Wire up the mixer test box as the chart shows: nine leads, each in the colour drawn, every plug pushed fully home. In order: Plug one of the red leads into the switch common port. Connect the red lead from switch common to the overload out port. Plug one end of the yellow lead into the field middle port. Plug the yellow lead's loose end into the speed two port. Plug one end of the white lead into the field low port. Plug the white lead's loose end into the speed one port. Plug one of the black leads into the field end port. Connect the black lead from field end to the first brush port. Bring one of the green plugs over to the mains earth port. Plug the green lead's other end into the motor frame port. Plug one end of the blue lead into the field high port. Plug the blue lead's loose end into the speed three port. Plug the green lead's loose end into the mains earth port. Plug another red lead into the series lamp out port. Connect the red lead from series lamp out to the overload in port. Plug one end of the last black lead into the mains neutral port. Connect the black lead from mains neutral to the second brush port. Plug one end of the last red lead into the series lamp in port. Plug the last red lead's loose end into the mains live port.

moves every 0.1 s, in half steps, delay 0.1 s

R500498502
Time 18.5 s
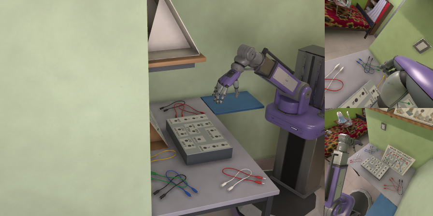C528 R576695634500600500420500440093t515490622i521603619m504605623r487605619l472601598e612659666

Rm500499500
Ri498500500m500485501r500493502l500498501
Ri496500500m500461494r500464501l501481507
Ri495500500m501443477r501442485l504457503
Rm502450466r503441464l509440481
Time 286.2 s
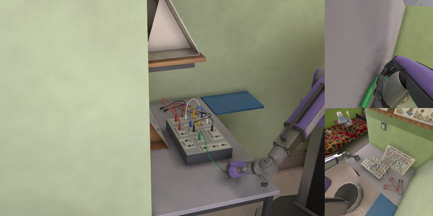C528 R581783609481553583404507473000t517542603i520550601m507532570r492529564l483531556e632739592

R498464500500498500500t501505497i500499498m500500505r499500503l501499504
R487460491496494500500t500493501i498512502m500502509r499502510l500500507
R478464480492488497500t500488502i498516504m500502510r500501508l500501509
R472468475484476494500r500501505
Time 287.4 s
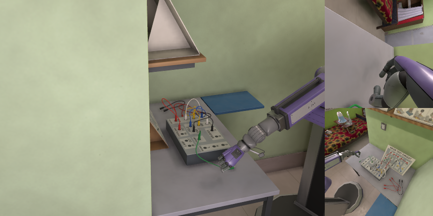C528 R570770600459585532448507415009t517528604i518568605m506536586r492531578l482532570e625715617

R509494511481450472500
R519496508483448468500
R525496507485446466500
R532498505490446465500
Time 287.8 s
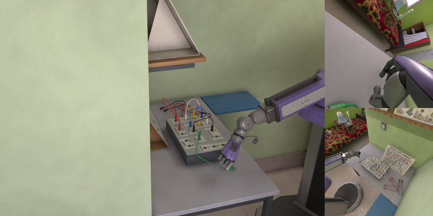C528 R574770601469594513478506403009t517528604i518568605m506536586r492531578l482532570e615712629

R536500506492446465500
R538502504496446463500
R538506500502446464500
R534508500506450464500
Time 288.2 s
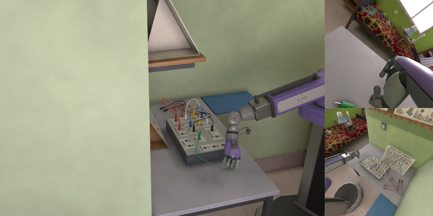C528 R583771600492600503522505402009t517528604i518568605m506536586r492531578l482532570e602712632

R530510499507454467500
R526512501507462473500
R522516502506472481500
R516514502505484488500
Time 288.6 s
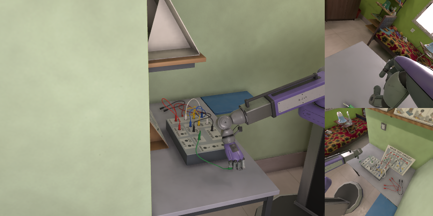C528 R588773601506600506543503410009t517528604i518568605m506536586r492531578l482532570e593716627

hold
hold
hold
R498484504500502500500
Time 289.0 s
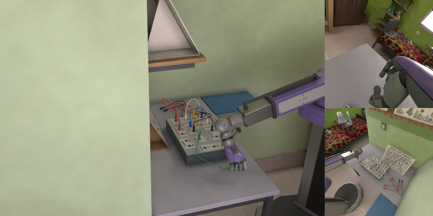C528 R589774601508599508546504411009t517528604i518568605m506536586r492531578l482532570e592717626

R493472511500506500500
R479472530500512500500
R465482545498516500500
R456496554500518500500
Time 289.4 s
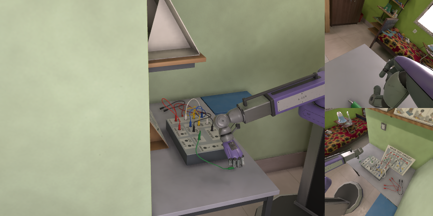C528 R584769606508599507539503408009t517528604i518568605m506536586r492531578l482532570e590713632

R458510552500518500500
R470522539500514500500
R481528524500508500500
R493518511
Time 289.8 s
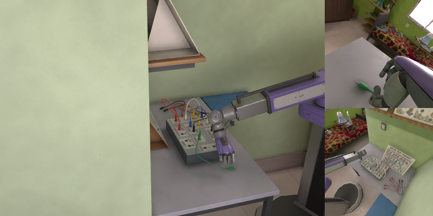C528 R578773614509599506530503405009t517528604i518568605m506536586r492531578l482532570e585716640

R498506504
hold
hold
R508510503
R516522506
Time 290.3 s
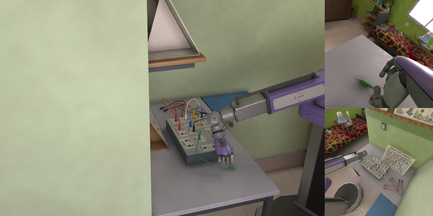C528 R578775614509599506530503405009t517528604i518568605m506536586r492531578l482532570e585718640

R521534506
R523538506
R517536506
R508532503
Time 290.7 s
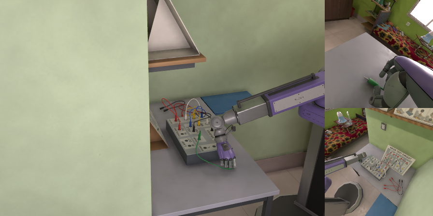C528 R582782616509599506530503405009t517528604i518568605m506536586r492531578l482532570e589724642

R502524502
R502516500
hold
hold
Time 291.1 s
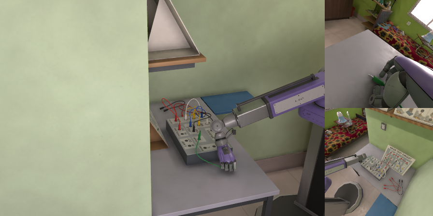C528 R582786616509599506530503405008t517528604i518567604m506536586r492531578l482532570e589727642

R500502502t500502500i500499501
Rt500505500i500496500
hold
Ri500496500
Rt500502500i500496500
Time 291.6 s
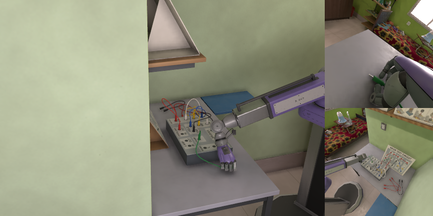C528 R582786616509599506530503405001t517533604i518562604m506536586r492531578l482532570e589727642

Ri500496500
Rt500502500i500496500
Rt500503500i500496500
Ri500500501
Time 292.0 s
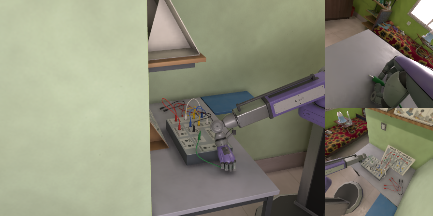C528 R582786616509599506530503405000t517535604i519559604m506536586r492531578l482532570e589727642

Rt500501499i500498499
Rt501503497i501496497m501499497r500499496l501500497
Rt501505496i501494496m501498496l501499496
Rt501505497m500498496r500499496l502499496
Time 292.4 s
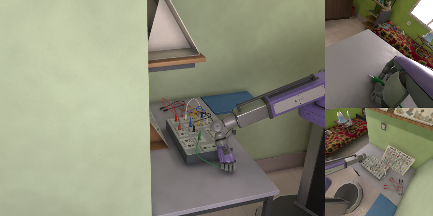C528 R582786616509599506530503405000t518536603i519558603m507535584r492530576l482532568e589727642

Rt500505498i501493497m500498496r500499496l502499496
Rm500498496r500499496l501499496
Rm500499496r500499496l501499496
Rm500499496r500499496l501499496
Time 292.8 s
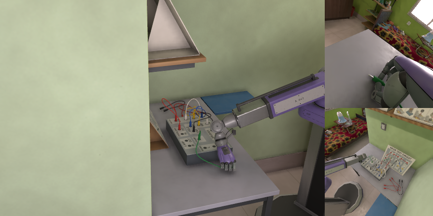C528 R582786616509599506530503405000t518537604i519558604m507533579r492529571l484530562e589727642

Rm500499496r500499496
Rm500499496r500499496l500500498
Rm500499496r500499496
hold
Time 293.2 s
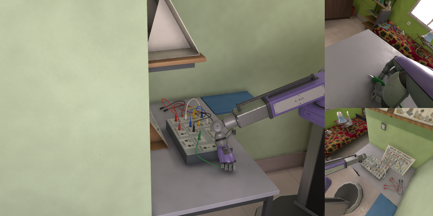C528 R582786616509599506530503405000t518537604i519558604m507531573r492528567l483530559e589727642

Rm500500497r500500497l500501499
R502496500t501510494i502489493m500501499l500501500
R502486500t502515490i504484489r499501498
R500482500500506500500t502517489i502484487m500501499l501501500
R496486500500516500500t503518489i501483488r500501498
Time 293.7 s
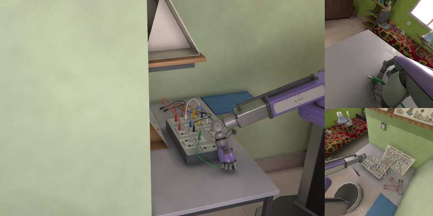C528 R582784616509599506529503404000t517537604i520556603m507532572r492528565l483531558e589725642

R494492501500528500500i503484488m500500498
R492492501500538500500t503519487i503485489r500500498
R490488501500548500500
R486486501500554500500
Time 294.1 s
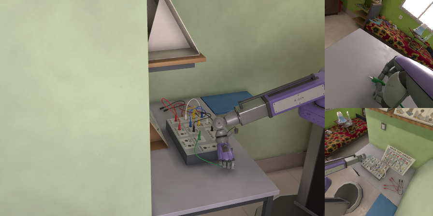C528 R581783616511599504508503400000t517537604i520556603m507532570r492529565l483531557e594724644

R484482500500558502500
R480480500500560502500
R478476502500560502500
R478472502502558502500
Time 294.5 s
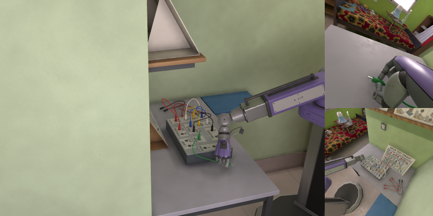C528 R577779615511599500468503405000t516537604i520556603m507532570r492529565l483531557e601720646

R476462501504558504500
R472450501507556511500
R469436505510556515500
R467426507516554518500
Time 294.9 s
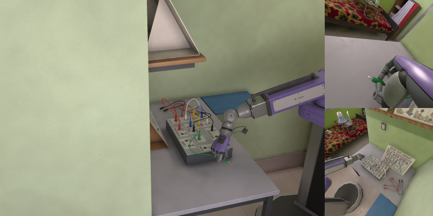C528 R570769616506600500429504430000t516537604i520556603m507532570r492529565l483531557e608711642

R466416515524550521500
R466412521532544523500
R471416529540538524500t505519486i503485490
R476426536544534523500
